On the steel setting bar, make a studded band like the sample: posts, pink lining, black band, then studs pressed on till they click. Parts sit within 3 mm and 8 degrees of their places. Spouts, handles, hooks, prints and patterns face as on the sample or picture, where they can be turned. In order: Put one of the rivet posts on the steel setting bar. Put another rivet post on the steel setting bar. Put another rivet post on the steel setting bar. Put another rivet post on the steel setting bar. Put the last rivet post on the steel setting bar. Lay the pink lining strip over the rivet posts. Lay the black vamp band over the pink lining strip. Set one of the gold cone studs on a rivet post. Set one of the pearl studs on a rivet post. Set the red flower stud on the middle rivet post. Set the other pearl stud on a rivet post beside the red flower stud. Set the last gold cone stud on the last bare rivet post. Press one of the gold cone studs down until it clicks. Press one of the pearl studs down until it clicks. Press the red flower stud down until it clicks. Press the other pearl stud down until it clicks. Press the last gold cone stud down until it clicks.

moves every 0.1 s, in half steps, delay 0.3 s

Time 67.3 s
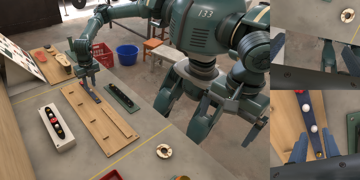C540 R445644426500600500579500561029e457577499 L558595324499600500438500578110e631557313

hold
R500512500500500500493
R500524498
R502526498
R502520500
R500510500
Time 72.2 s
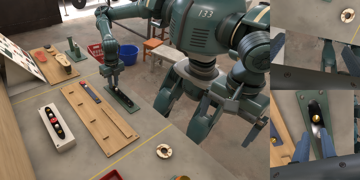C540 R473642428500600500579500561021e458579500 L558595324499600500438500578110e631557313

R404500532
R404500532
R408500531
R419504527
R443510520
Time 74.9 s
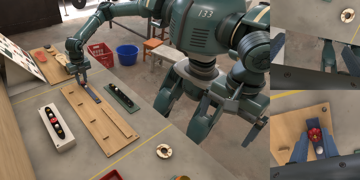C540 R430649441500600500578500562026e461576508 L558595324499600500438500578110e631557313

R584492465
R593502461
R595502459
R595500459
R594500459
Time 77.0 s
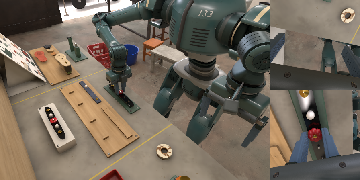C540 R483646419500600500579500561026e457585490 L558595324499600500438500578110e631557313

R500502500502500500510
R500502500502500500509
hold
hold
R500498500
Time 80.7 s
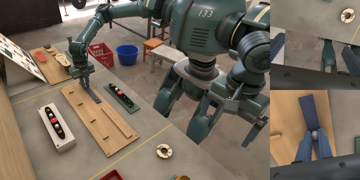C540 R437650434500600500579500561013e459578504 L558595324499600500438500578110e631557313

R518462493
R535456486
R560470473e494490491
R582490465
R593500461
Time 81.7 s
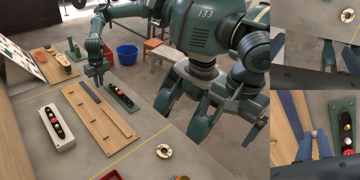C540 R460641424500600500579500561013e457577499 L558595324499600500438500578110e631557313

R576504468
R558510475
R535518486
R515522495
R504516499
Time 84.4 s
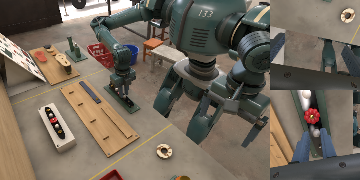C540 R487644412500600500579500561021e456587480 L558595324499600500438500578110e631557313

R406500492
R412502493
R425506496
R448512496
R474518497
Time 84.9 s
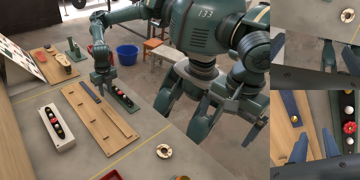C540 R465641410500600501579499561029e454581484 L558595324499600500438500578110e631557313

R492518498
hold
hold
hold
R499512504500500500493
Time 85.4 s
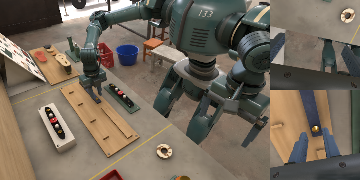C540 R456645409500600501579500561029e454581484 L558595324499600500438500578110e631557313

R499524506
R499524504
R500518502
R502512500
hold
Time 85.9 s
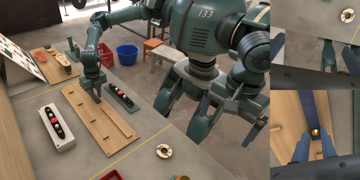C540 R455648410500600501579500561022e455582484 L558595324499600500438500578110e631557313

R500500500
R500500500498500500478
hold
R500500502500500500500
hold
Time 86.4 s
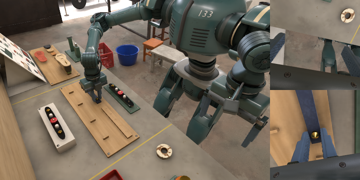C540 R456650410500600500579500561022e455583484 L558595324499600500438500578110e631557313

R500496500
R500484498
R504472499
R523462496
R548458493
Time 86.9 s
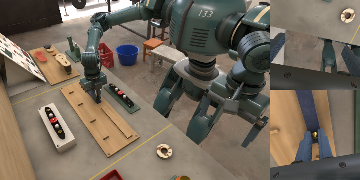C540 R456650410500600500579500561013e455583485 L558595324499600500438500578110e631557313

R578472489
R601492485
R609502484
R607502486
R594504488
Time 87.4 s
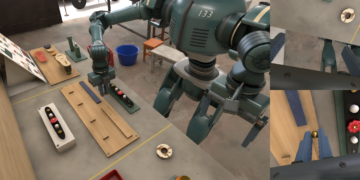C540 R469641408500600500579500561013e454581483 L558595324499600500438500578110e631557313

R575508490500500500500e507516454
R546518495
R519524498
R506518499
hold
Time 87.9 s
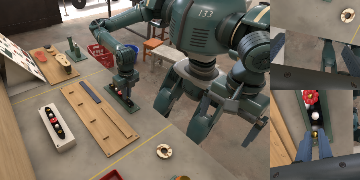C540 R493643405500600500579500561013e456587471 L558595323499600500438500578110e631557313

hold
hold
R500506500
R500510500
R500512500
R500510500
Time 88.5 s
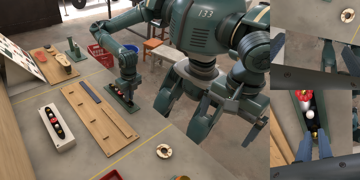C540 R495645405500600500579500561013e457589470 L558595324499600500438500578110e631557313

hold
hold
R500502500500500500510
R500502500500500500508
hold
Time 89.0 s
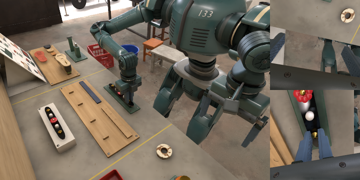C540 R495648405500600500579500561013e457590470 L558595324499600500438500578110e631557313

hold
R500498500
R500490500
R500482500
R500478500
R500480500
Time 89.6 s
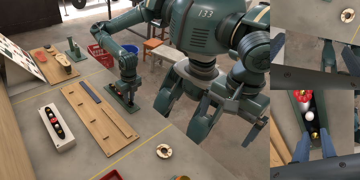C540 R495648405500600500579500561021e457590470 L558595324499600500438500578110e631557313

R500488500
hold
hold
R500500500500500500479
hold
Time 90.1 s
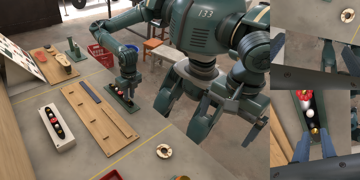C540 R495643405500600500579500561021e456588470 L558595324499600500438500578110e631557313

hold
hold
R500502500
R500508500
R500514502
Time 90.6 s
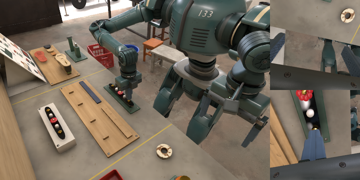C540 R495643405500600500579500561000e456588470 L558595324499600500438500578110e631557313

R499518504
R499520504
R499528504
R499532506
R499532506
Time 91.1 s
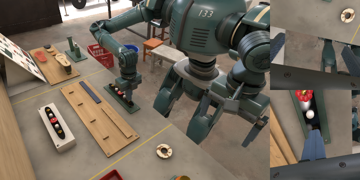C540 R495645405500600499579501561000e456589470 L558595324499600499438500578110e631557313

hold
hold
R499520504
R499510506
R489498516
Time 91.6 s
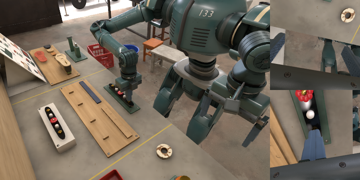C540 R495645405499600498579501561000e457589471 L558595324499600499438500578110e631557313

R478488528
R475492532
R478504528
R486516518
R495522507
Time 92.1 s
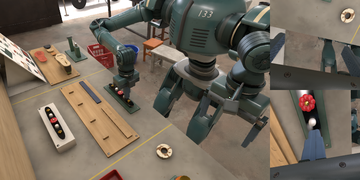C540 R492644409500600500579500561000e456588474 L558595324499600500438500578110e631557313

R499526504
R499530506
R499532506
R499530506
R499520506
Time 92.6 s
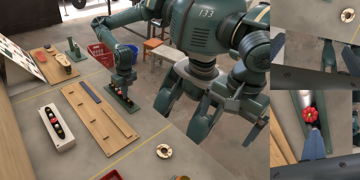C540 R489645412499600499579501561000e456587480 L558595324499600499438500578110e631557313

R497508506
R487496516
R478488528
R476492530
R478504528
R486516518
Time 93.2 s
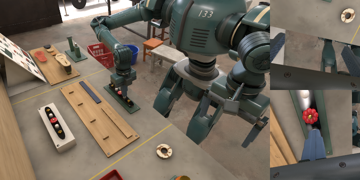C540 R488645413500600500579500561000e456586482 L558595323499600500438500578110e631557313

R495522507
R499524504
R499532506
hold
hold
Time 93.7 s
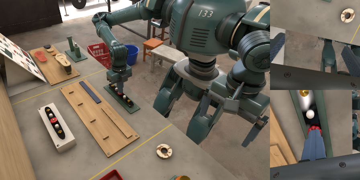C540 R484645419499600499579501561000e456584489 L558595324499600499438500578110e631557313

R499520504
R497508506
R489496516
R479486526
R474490530
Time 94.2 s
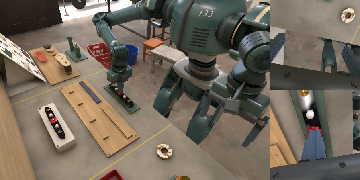C540 R484646419499600499579501562000e457584490 L558595324499600500438500578110e631557313

R476502528
R486516520
R494522509
R499524504
R501532506
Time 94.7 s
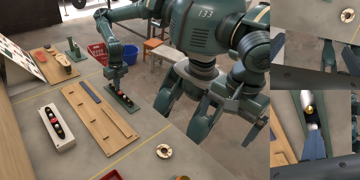C540 R478644425500600500579500561000e458581497 L558595324499600500438500578110e631557313

R501532506
R499528506
R499520504
R499508506
R489496516
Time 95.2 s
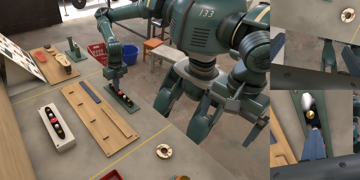C540 R478646426499600499579502562000e458581499 L558595324499600499438500578110e631557313

R479488526
R476490530
R476502530
R484516519
R494522509
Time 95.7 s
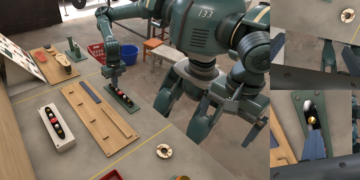C540 R475644429500600500579500561000e459579502 L558595324499600500438500578110e631557313

R501524504
R501530504
R499530506
hold
hold
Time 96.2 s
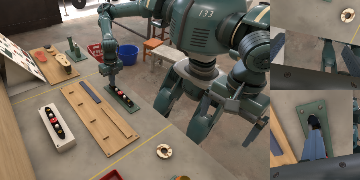C540 R472645433499600499579501562000e461578507 L558595324499600500438500578110e631557313

hold
R499518504
R502502502
R505474495e493488493
R514444482500502498540e487480481
R534440462500500500540
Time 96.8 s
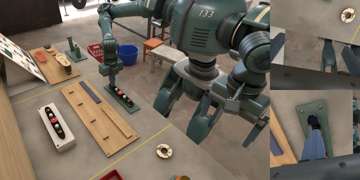C540 R472645433499600499579501562000e461578507 L558595324499600500438500578110e631557313

R550452442500500500540
R556458433500500500540
R557460436500500500540
R555464439500500500540
R549468444502500500540
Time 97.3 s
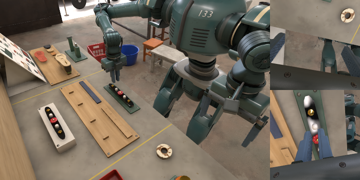C540 R479634426500600500579500561017e457576498 L558595324499600499438500578110e631557313

R537476458500500500536
R522484472
R511492488
hold
hold
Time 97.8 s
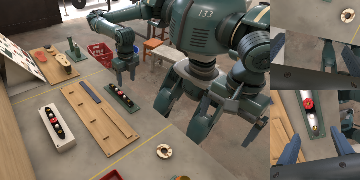C540 R493625411500600500579500561062e453578474 L558595323499600500438500578110e631557313

R500502500
hold
hold
hold
hold
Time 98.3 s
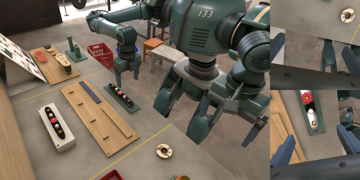C540 R494623409500600500579500561080e453578472 L558595324499600500438500578110e631557313

hold
hold
hold
hold
hold
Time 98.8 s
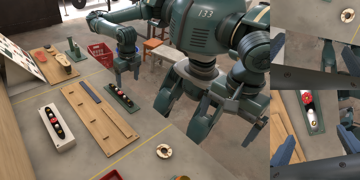C540 R494624409500600500579500561080e453578472 L558595324499600500438500578110e631557313

done
